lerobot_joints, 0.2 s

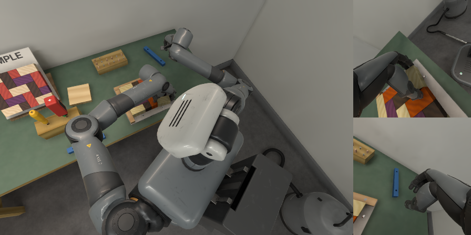R joints -14 52 13 128 27 -85 52, 459 -480 150, 3 -2 -100, 79 -61 3, 33, tips 17 22 123, 26 72 124, 6 71 125, -13 40 67. L joints 86 0 -86 83 94 -55 -27, 337 -273 57, 11 17 -98, 53 82 20, 77, tips 17 0 124, 28 -93 125, 6 -94 124, -13 -40 65. Torso joints 664. Base. Camera 73 124 905, 16 -38 -91, -81 -58 10
{"right_j1.pos": -14.3, "right_j2.pos": 52.2, "right_j3.pos": 13.5, "right_j4.pos": 127.7, "right_j5.pos": 26.7, "right_j6.pos": -85.4, "right_j7.pos": 52.4, "right_grip.pos": 34, "right_thumb_x.pos": 16.8, "right_thumb_y.pos": 22.0, "right_thumb_z.pos": 123.2, "right_index_x.pos": 25.8, "right_index_y.pos": 71.5, "right_index_z.pos": 124.4, "right_middle_x.pos": 5.6, "right_middle_y.pos": 71.2, "right_middle_z.pos": 124.5, "right_ring_x.pos": -13.1, "right_ring_y.pos": 40.3, "right_ring_z.pos": 67.3, "left_j1.pos": 86.3, "left_j2.pos": -0.4, "left_j3.pos": -85.9, "left_j4.pos": 83.0, "left_j5.pos": 94.4, "left_j6.pos": -54.9, "left_j7.pos": -27.4, "left_grip.pos": 80, "left_thumb_x.pos": 16.7, "left_thumb_y.pos": -0.3, "left_thumb_z.pos": 123.7, "left_index_x.pos": 27.8, "left_index_y.pos": -93.2, "left_index_z.pos": 124.8, "left_middle_x.pos": 5.6, "left_middle_y.pos": -93.9, "left_middle_z.pos": 124.3, "left_ring_x.pos": -13.2, "left_ring_y.pos": -40.5, "left_ring_z.pos": 64.6, "t1.pos": 663.8, "forward.pos": 0.0, "left.pos": 0.0, "turn_left.pos": 0.0}

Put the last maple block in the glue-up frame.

{"right_j1.pos": -14.3, "right_j2.pos": 52.2, "right_j3.pos": 13.4, "right_j4.pos": 127.8, "right_j5.pos": 26.7, "right_j6.pos": -85.5, "right_j7.pos": 52.5, "right_grip.pos": 34, "right_thumb_x.pos": 16.7, "right_thumb_y.pos": 21.9, "right_thumb_z.pos": 123.1, "right_index_x.pos": 26.0, "right_index_y.pos": 71.1, "right_index_z.pos": 124.5, "right_middle_x.pos": 5.6, "right_middle_y.pos": 71.2, "right_middle_z.pos": 124.6, "right_ring_x.pos": -13.3, "right_ring_y.pos": 40.3, "right_ring_z.pos": 66.8, "left_j1.pos": 86.8, "left_j2.pos": 1.7, "left_j3.pos": -87.5, "left_j4.pos": 85.3, "left_j5.pos": 91.7, "left_j6.pos": -51.6, "left_j7.pos": -18.8, "left_grip.pos": 80, "left_thumb_x.pos": 16.9, "left_thumb_y.pos": -0.3, "left_thumb_z.pos": 123.8, "left_index_x.pos": 27.6, "left_index_y.pos": -93.1, "left_index_z.pos": 124.8, "left_middle_x.pos": 5.6, "left_middle_y.pos": -94.1, "left_middle_z.pos": 124.3, "left_ring_x.pos": -13.5, "left_ring_y.pos": -40.4, "left_ring_z.pos": 64.7, "t1.pos": 664.1, "forward.pos": -0.1, "left.pos": 0.0, "turn_left.pos": 0.0}
